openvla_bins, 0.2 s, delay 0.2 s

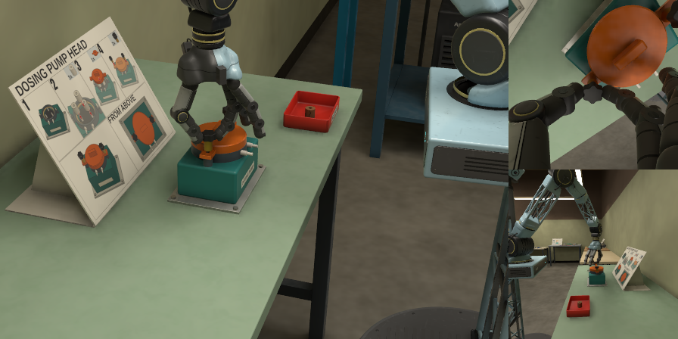R -87 -74 1580, -2 88 48, 89 -19 40, 22, tips 0 -25 176, 30 95 177, 0 21 178, -30 94 176. Camera 856, 3 -88 -48

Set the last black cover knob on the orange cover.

128 128 128 128 144 137 12 128 128 128 128 128 128 128 128 128 128 128 128
